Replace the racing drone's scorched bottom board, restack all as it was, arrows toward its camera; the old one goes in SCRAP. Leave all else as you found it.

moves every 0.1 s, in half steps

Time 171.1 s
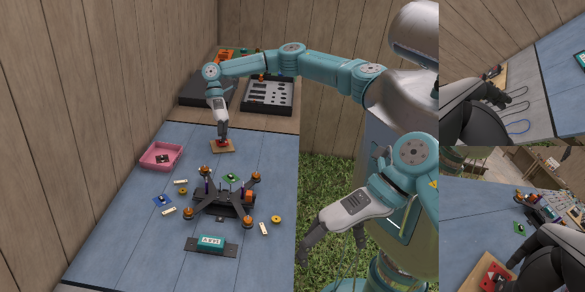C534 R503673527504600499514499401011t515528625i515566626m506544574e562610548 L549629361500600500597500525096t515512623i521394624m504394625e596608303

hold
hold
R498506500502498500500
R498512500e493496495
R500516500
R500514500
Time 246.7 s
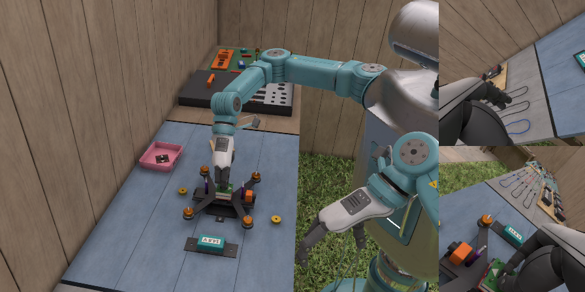C534 R503664449504600499476499403001t515535625i516558626m507545565e545610533 L549629361500600500597500525096t515512623i521394624m504394625e596608303

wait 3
Rt501505499i500495499
Rt500501500i500499500
R500500500t500499500i500501500
Rt500499500
Rt500498500i500502500
Rt500497500i500503500
Rt500494500i499507500m500500502
Rt500489500i499513499m500501503
Rt500485500i499516499m500499506
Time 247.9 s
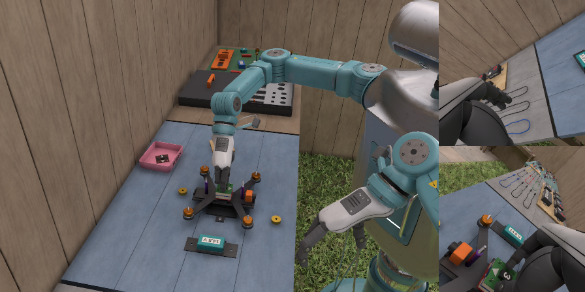C534 R503664449504600499476499403016t515526625i515568626m507545567e545610533 L549629361500600500597500525096t515512623i521394624m504394625e596608303

Rm500499504
Ri500507500
Rm500499504
hold
hold
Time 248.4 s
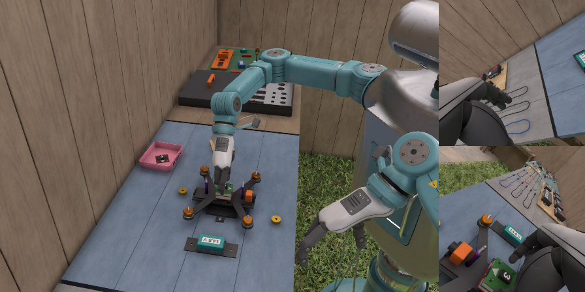C534 R503664449504600499476499403029t515516625i515578625m507543574e545610533 L549629361500600500597500525096t515512623i521394624m504394625e596608303

R498496500
R499484494
R496474483
R490474458502498502500
R484484431
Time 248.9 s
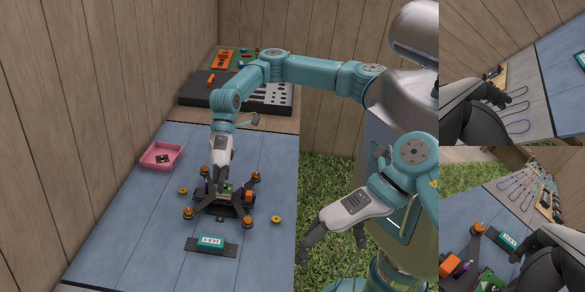C534 R502659443503600499477500403029t515516625i515578625m507543574e543608530 L549629361500600500597500525096t515512623i521394624m504394625e596608303

R478498410502496502500
R478512402500496502500
R478524400499496504500e460508411
R477534406501496504500e466510410
R479544418e475518418
